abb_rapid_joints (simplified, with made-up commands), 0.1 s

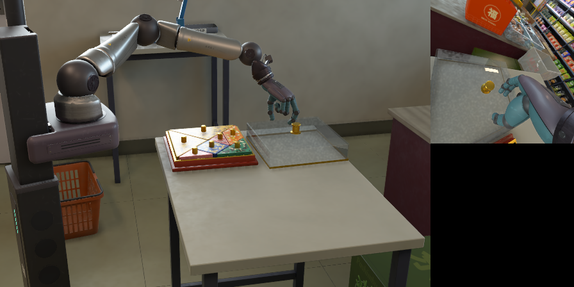R joints -35 77 -74 73 56 45 27, 703 -77 117, -1 1 -100, 60 -80 -1, 48, tips 15 15 124, 24 78 125, 7 78 125, -10 40 66, -21 39 60. Torso joints 751. Base. Camera -332 -1574 792, 43 82 -39, 88 -47 0
MoveAbsJ [-34.9,77.2,-73.5,72.7,56.4,45.0,27.1], v10, fine, tool0;
g_MoveTo 48.0;
Set_thumb [15.1,15.2,124.3];
Set_index [23.6,77.9,125.3];
Set_middle [6.5,78.4,125.4];
Set_ring [-9.7,40.2,66.4];
Set_little [-21.3,39.0,60.1];
Set_torso [750.6];
Set_base [0.0,0.0,0.0];

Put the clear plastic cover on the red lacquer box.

MoveAbsJ [-29.2,79.8,-73.3,62.2,56.2,46.7,28.7], v500, fine, tool0;
g_MoveTo 47.8;
Set_thumb [15.1,16.1,124.2];
Set_index [23.8,77.7,125.3];
Set_middle [6.3,77.7,125.5];
Set_ring [-9.8,40.5,65.9];
Set_little [-20.9,38.2,59.6];
Set_base [-0.1,0.1,0.0];
